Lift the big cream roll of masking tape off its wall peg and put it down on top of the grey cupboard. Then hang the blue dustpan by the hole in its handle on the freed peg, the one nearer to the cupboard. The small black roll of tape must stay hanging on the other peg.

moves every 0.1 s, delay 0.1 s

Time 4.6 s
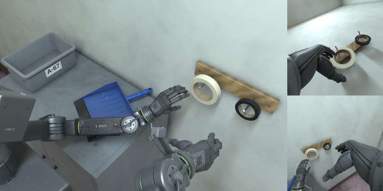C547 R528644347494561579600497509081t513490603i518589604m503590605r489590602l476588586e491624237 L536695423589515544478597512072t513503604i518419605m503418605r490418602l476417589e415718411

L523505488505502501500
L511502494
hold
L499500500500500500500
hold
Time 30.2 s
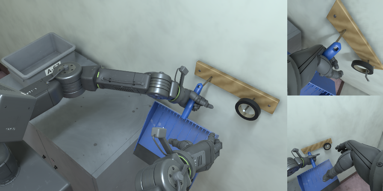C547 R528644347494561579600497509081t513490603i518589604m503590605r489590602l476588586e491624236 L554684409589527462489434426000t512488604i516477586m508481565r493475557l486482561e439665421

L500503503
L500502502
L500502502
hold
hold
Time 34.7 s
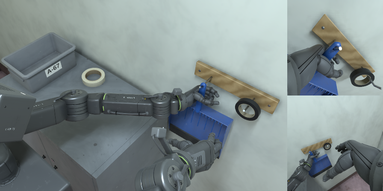C547 R528644347494561579600497509081t513490603i518589604m503590605r489590602l476588586e491624237 L563686420595504469470494405010t512486605i518456601m505471583r491470572l483475575e440688414

Li500485502m499488510r499491510l500489508
Li500486501m499487509r499490509l499488507
Li500488500m500486508r498489508l500487506
L498499500i500493500m500485507r500488507l499486505
Lm500484506r500487506l499486504
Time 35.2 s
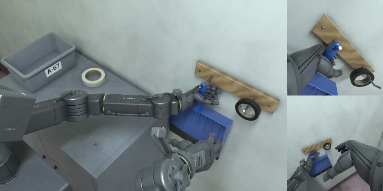C547 R528644347494561579600497509081t513490603i518589604m503590605r489590602l476588586e491624237 L563686420595503469470495405031t512486604i517433606m504452600r490455588l481457588e440689413

Lm500485504r501488505l498486502
Lm500487501r500491504l498486501
L497499500r500494504l499489500
L495499500r500495503l499493500
L491499500r500495503l499495500
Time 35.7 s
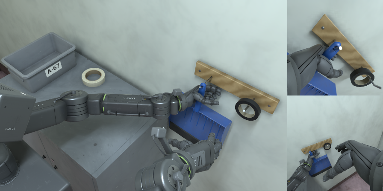C547 R528644347494561579600497509081t513490603i518589604m503590605r489590602l476588586e491624237 L563686420595503469470495405043t512486604i517429605m504431605r490439596l478436592e440689414

L486499501499500500500r500495503l499496500
L482498501r500496503e485509510
L478498503r500496502l500497500e482514510
L473498505r500496502l500497500e478519510
L468497508e474521511
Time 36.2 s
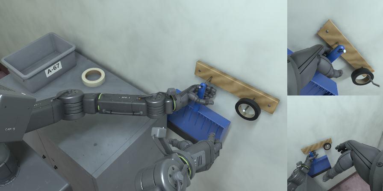C547 R528644347494561579600497509081t513490603i518589604m503590605r489590602l476588586e491624236 L558686421595503469470494405044t512486604i517429605m504429605r490431601l477429592e435692417

L463497510
L460497508
L458498502e465518512
L457499490e466521507
L457499478
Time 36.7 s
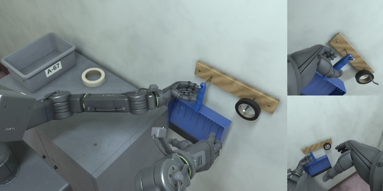C547 R528644347494561579600497509081t513490603i518589604m503590605r489590602l476588586e491624236 L542685424595503470470494405044t512486604i517429605m504429605r490428602l477427592e421700424

L457498468
L460498466e475516500
L468499470
L478500478500501500500
L488500488
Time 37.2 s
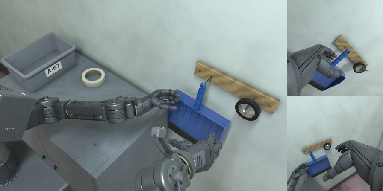C547 R528644347494561579600497509081t513490603i518589604m503590605r489590602l476588586e491624236 L525685413595503470470495405044t512486604i517429605m504429605r490428602l477427592e409708424

hold
hold
hold
hold
hold
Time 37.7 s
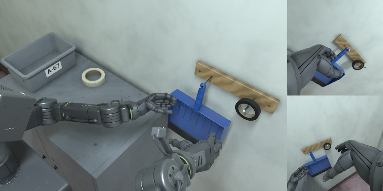C547 R528644347494561579600497509081t513490603i518589604m503590605r489590602l476588586e491624237 L523685410595503469469494405044t512486604i517429605m504429605r490428602l477427592e408709424

hold
hold
hold
hold
hold
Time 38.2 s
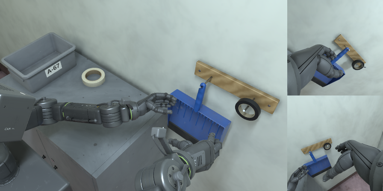C547 R528644347494561579600497509081t513490603i518589604m503590605r489590602l476588586e491624237 L522685410595503469469494405044t512486604i517429605m504429605r490428602l477427592e408709424

done
